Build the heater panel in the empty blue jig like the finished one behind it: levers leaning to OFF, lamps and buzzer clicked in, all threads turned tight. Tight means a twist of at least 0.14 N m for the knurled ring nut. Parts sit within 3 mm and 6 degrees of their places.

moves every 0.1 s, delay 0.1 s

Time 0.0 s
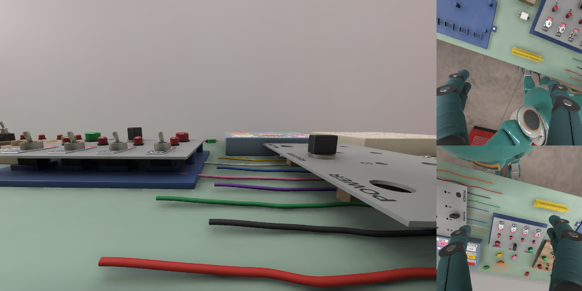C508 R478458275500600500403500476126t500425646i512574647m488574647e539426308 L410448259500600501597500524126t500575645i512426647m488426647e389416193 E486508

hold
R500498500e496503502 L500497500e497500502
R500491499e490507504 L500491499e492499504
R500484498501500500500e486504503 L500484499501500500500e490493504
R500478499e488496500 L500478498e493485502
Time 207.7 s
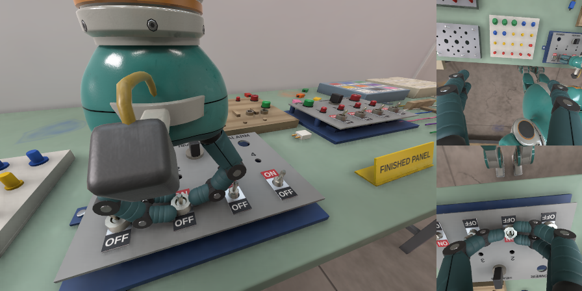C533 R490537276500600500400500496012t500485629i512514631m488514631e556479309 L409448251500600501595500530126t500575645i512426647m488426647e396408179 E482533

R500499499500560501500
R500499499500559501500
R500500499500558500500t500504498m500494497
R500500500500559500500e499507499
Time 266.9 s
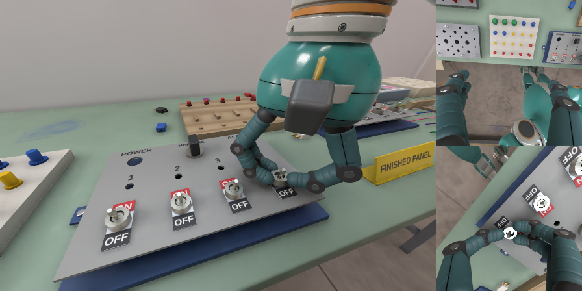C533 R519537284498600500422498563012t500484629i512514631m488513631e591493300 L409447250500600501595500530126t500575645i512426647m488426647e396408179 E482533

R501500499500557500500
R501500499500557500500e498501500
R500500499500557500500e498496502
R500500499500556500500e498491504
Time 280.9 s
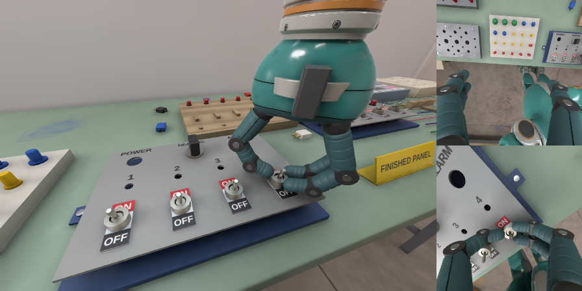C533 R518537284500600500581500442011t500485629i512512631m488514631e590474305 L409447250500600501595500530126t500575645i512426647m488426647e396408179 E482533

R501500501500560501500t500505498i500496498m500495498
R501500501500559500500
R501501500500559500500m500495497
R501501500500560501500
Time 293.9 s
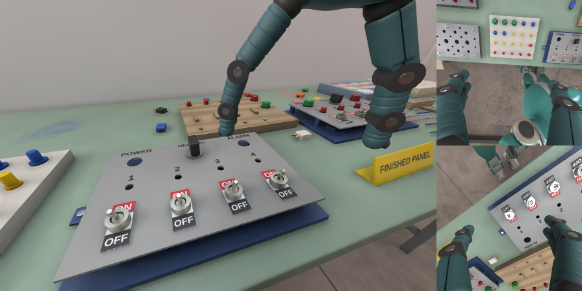C533 R519517284500600500403500523126t500427646i512570648m488571647e589472305 L409448250500600501595500530126t500575645i512426647m488426647e396408179 E482533

hold
R499500503500501500500t500503501i500497500m500497500
R497500506500502500500t500514500i500488500m500488500
R495500511500504500500t500513500
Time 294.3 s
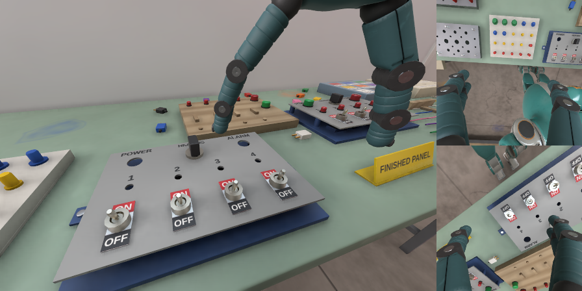C533 R518517285500600500403500524121t500431646i512568647m488569647e589472305 L409448250500600501595500530126t500575645i512426647m488426647e396408179 E482533

R492500516500506500500t500510499i500490499m500490499
R490500519500507500500t500506499i500490499m500490499
R490500522500508500500t500505500i500489500m500489500
R490500523500509500500t500505500i500488500m500488500
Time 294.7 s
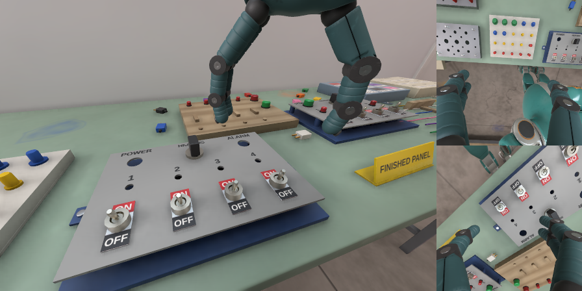C533 R514517293500600500406500534095t500442645i512554646m488554647e586472306 L408448250500600501595500530126t500575645i512426647m488426647e396408179 E482533

R489500523500509500500t500506500i500488500m500488500
R489500523501509500500t500507500i500488500m500488500
R489500523501509500500t500508500i500488500m500488500
R489500523500508500500t500509500i500488500m500488500
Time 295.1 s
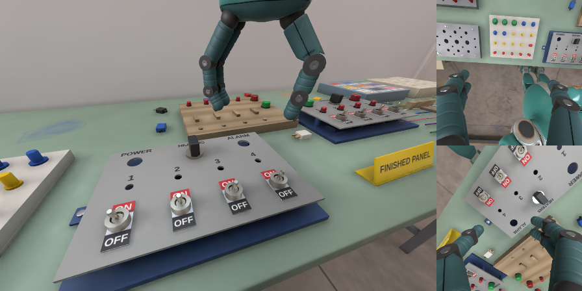C533 R509517304500600500412500547073t500450646i512540647m488540647e582472307 L409448250500600501595500530126t500575645i512426647m488426647e396408179 E482533

R489500523500508500500t500509500i500488500m500488500
R489500522501509500500t500509500i500488500m500488500
R489500522501509500500t500510500i500488500m500488500
R489500523500508500500t500512500i500488500m500488500
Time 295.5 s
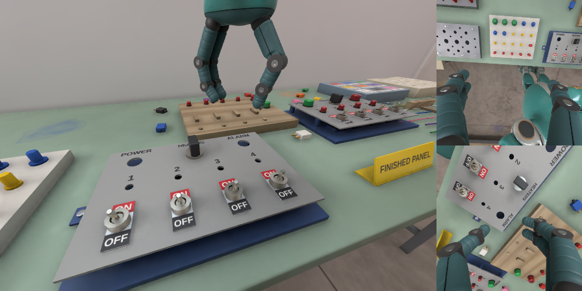C533 R504517314500600500419500558047t500461646i512526647m488526647e577472308 L409448250500600501595500530126t500575645i512426647m488426647e396408179 E482533

R489500523500509500500t500512500i500495500m500494500
R489499523501509501500t500512500i500495500m500494500
R489499523501509501500t500512500i500497500
R489500523500508500500t500504499i500496499m500496499
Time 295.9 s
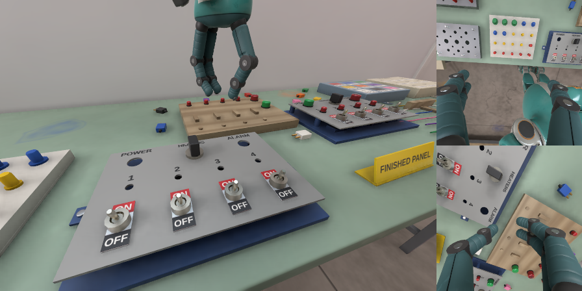C533 R500517323500600500426500567027t500474646i512519647m488518647e572472309 L409448250500600501595500530126t500575645i512426647m488426647e396408179 E482533

R489500523500508500500t500514495i500487496m500487496
R489500523501509500500t500503499i500498499m500498499
R489500523501509500500t500511497i500493498m500493498
R489500522500509500500t500498503i500506502m500506502
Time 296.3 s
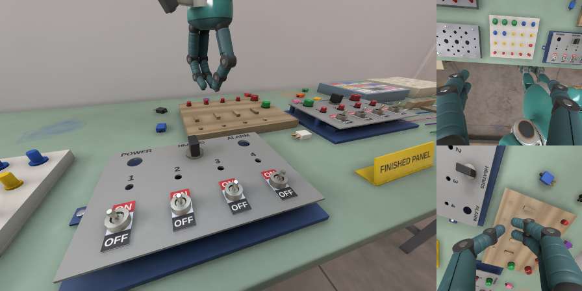C533 R494517334500600500437500578009t500485643i512512645m488511645e563471310 L409448250500600501595500530126t500575645i512426647m488426647e396408179 E482533

R489500522500509500500i500505502
R489501523501508500500
R489500523501508500500
R489499523501509500500t500499500
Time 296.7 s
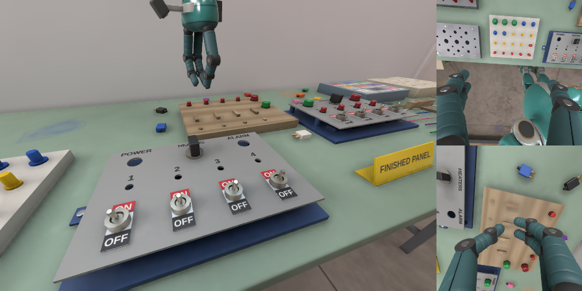C533 R490517343500600500446500584016t500483646i512516646m488516647e556470310 L409448250500600501595500530126t500575645i512426647m488426647e396408179 E482533

R489499522501509500500
R490500520500507500500
R492501517500506500500
R494500512501505500500
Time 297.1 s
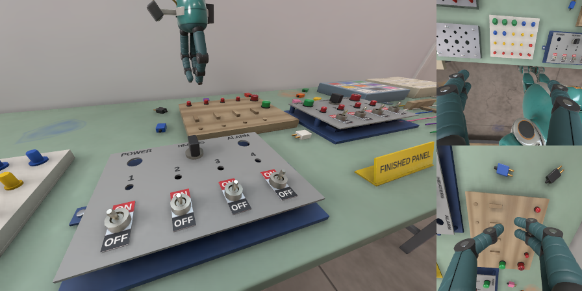C533 R485517353500600499458501591017t500482646i512516647m488516647e543468308 L408448250500600501595500530126t500575645i512426647m488426647e396408179 E482533

R496500507501503500500
hold
R500500501
hold
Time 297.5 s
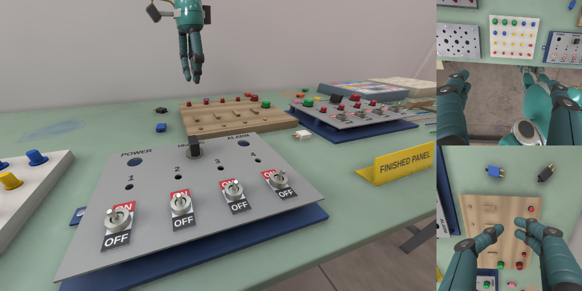C533 R484517355500600500461500592017t500482646i512516647m488516647e540467308 L409448250500600501595500530126t500575645i512426647m488426647e396408179 E482533

hold
B501500500
B509503500
B523507500
B532509500
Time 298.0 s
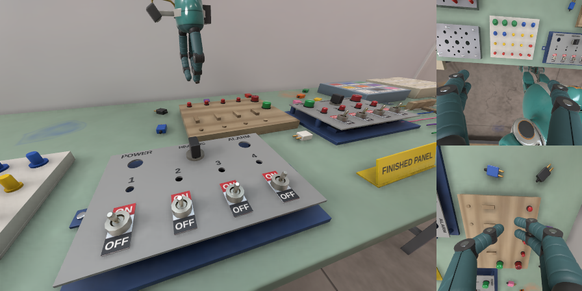C532 R483516356500600501460499592017t500482646i512516647m488516647e540467309 L408447251499600501595500530126t500575645i512426647m488426647e396408180 E482533

B531508500
B520505500
hold
hold
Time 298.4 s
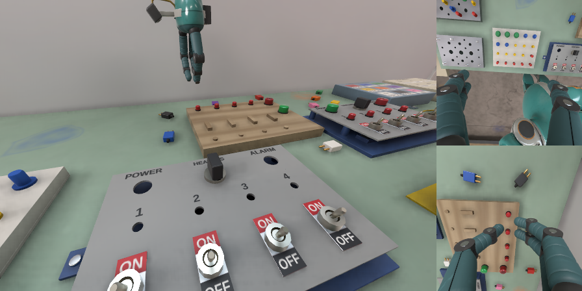C534 R485520359500600500461501592017t500482646i512516647m488516647e542469310 L409450254500600500595500530126t500575645i512426647m488426647e397410182 E482533

hold
hold
hold
hold
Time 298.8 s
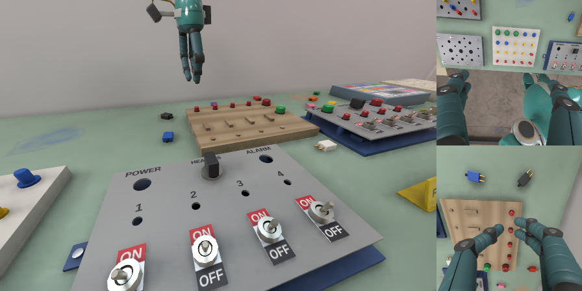C533 R485517357500600500461500592017t500482646i512516647m488516647e542467309 L410448252500600501595500530126t500575645i512426647m488426647e398408180 E482533

hold
hold
hold
hold
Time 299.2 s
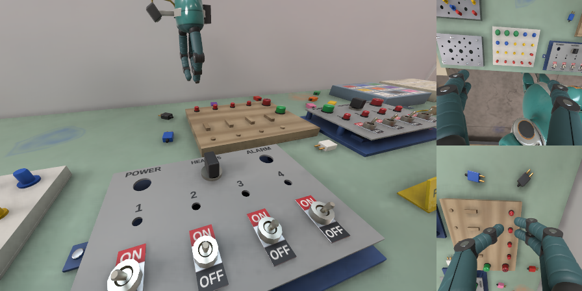C533 R486516356500600500461500592017t500482646i512516647m488516647e542467309 L410447251500600501595500530126t500575645i512426647m488426647e398408180 E482533

R500506500
R500512500
R500521501
R500527502
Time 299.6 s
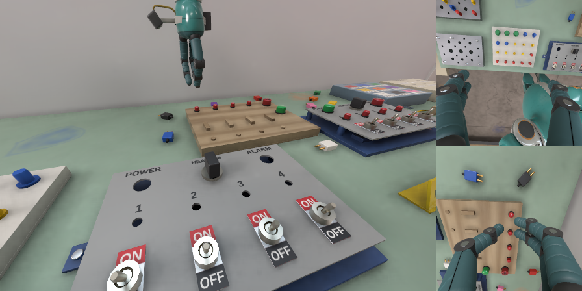C533 R486522356500600500461500592017t500482646i512516647m488516647e542470309 L410447251500600501595500530126t500575645i512426647m488426647e398408180 E482533

R500524501
R500516500
R500507500
hold
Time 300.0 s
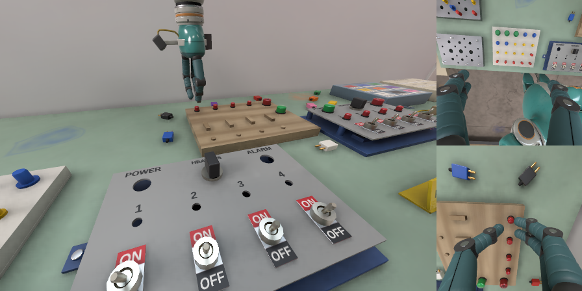C533 R486529357500600500461500592017t500482646i512516647m488516647e542474308 L410447251500600501595500530126t500575645i512426647m488426647e398408180 E482533

L500500500
hold
R500501500
R500504500
R500509500
R500514500
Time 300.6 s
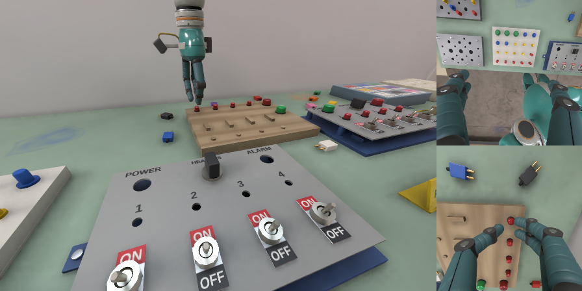C533 R486531357500600500461500592017t500482646i512516647m488516647e542475308 L410447251500600501595500530126t500575645i512426647m488426647e398408180 E482533

R499516500
R499512501
R500506500
R500502500
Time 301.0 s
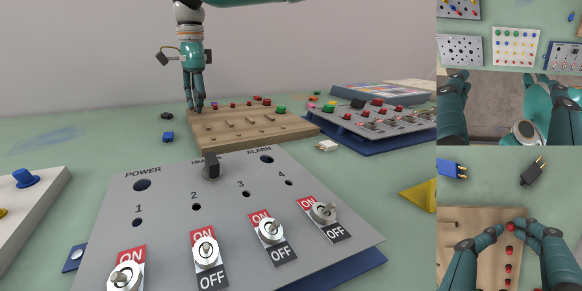C533 R485536357500600500461500592017t500482646i512516647m488516647e541477307 L410447251500600501595500530126t500575645i512426647m488426647e398408180 E482533

hold
hold
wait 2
Rt500505500i500495500m500495500
hold
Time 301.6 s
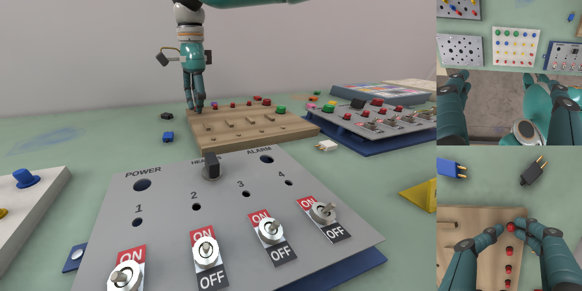C533 R486537357500600500461500592015t500483646i512515647m488515647e541477307 L410447251500600501595500530126t500575645i512426647m488426647e398408180 E482533

Rt500505500i500495500m500495500
Rt500505500i500495500m500495500
Rt500505500i500495500m500495500
Rt500506500i500495500m500494500
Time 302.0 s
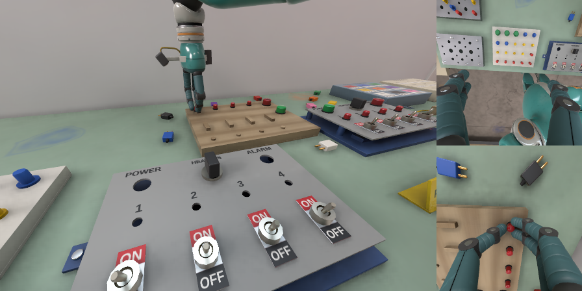C533 R485536357500600500461500592004t500488646i512510647m488510647e541477307 L410447251500600501595500530126t500575645i512426647m488426647e398408180 E482533

R500501500t500502499i500498499m500498499
Rt500505497i500496498m500497498
hold
Rt500506497i500495498m500496498
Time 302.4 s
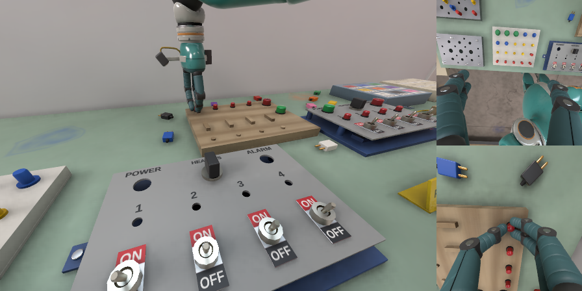C533 R485537357500600500461500592002t500489645i512509647m488509647e541477308 L410447251500600501595500530126t500575645i512426647m488426647e398408180 E482533

Rt500506498
hold
hold
hold
hold
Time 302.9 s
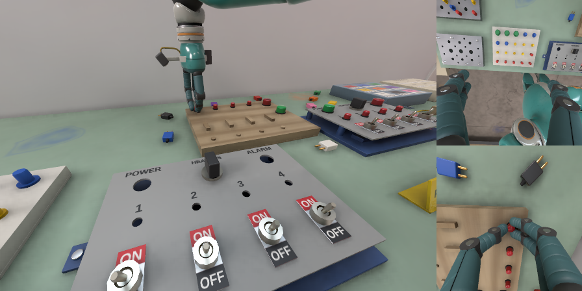C533 R486537357500600500461500592002t500490645i512509647m488509647e541477307 L410447251500600501595500530126t500575645i512426647m488426647e398408180 E482533

R500501500
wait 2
R500497500
R500491500
R500480500
R500472499
R500468495500498500500
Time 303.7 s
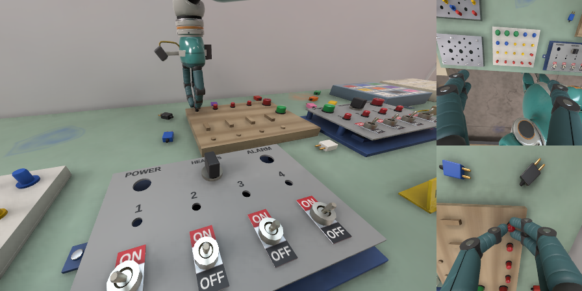C533 R485531357500600500461500592002t500490645i512509647m488509647e542474308 L410447251500600501595500530126t500575645i512426647m488426647e398408180 E482533

R499469488500494500500
R498475477500488500500e516489504
R498483465499482500500e521494504
R498491453499476500500
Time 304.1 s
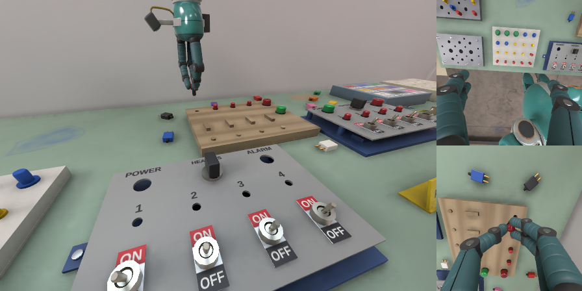C533 R485518349500600501449499586002t500490645i512509647m488509647e549469310 L410447251500600501595500530126t500575645i512426647m488426647e398408180 E482533

R497498444499472499500
R496500441499471500500
R496500440499470500500
R497500440500469500500e506495501
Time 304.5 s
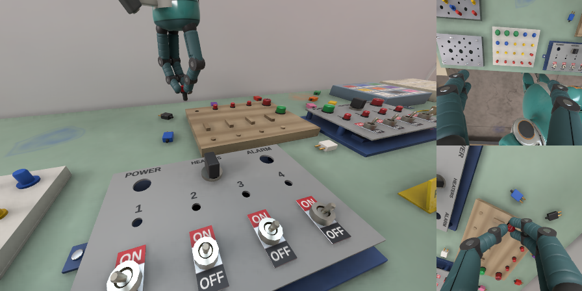C533 R484517325500600500418500557002t500490645i512509647m488509647e556473310 L410447251500600501595500530126t500575645i512426647m488426647e398408180 E482533

R496500439499469500500e501489501
R496500439499470500500e494494500
R496501440499470500500
R496502442499470500500
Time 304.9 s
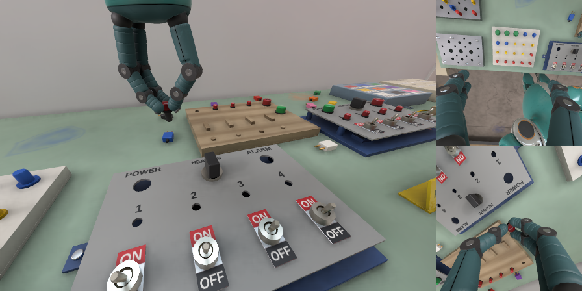C533 R483517298500600501401500514002t500490645i512509647m488509647e554470311 L410447251500600501595500530126t500575645i512426647m488426647e398408180 E482533

R496503446499473499500
R497509455499478499500
R498516466499483500500
R499520480499490500500
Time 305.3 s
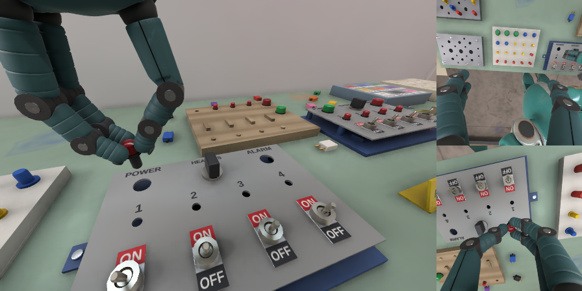C533 R482520277500600500403501477002t500490645i512509647m488509647e546473309 L410447251500600501595500530126t500575645i512426647m488426647e398408180 E482533

R499520491500495500500
R500516497
R500511499
R500506500
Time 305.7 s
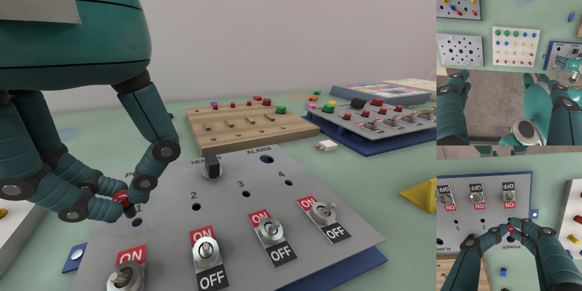C533 R481528272500600500405501470002t500490645i512509647m488509647e545478308 L410447251500600501595500530126t500575645i512426647m488426647e398408180 E482533

hold
hold
hold
R500500501499500501500
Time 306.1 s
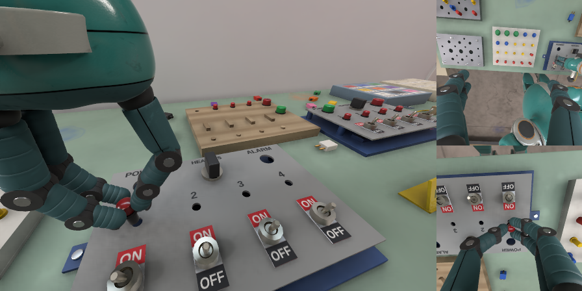C533 R481529272500600500405500470002t500490645i512509647m488509647e546478308 L410447251500600501595500530126t500575645i512426647m488426647e398408180 E482533

R501502502498500502500
R502504502
R501505501499500501500
R500505501
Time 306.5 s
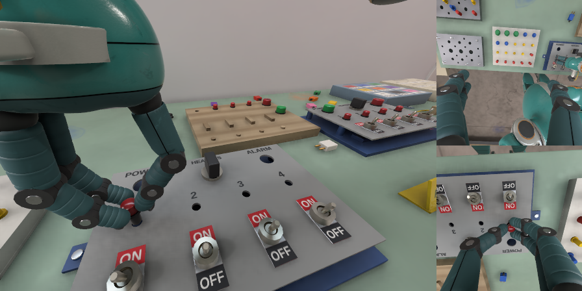C533 R482530273498600498405498470002t500490645i512509647m488509647e548479309 L410447251500600501595500530126t500575645i512426647m488426647e398408180 E482533

R500505500
R500505500
R500505500
R500504500
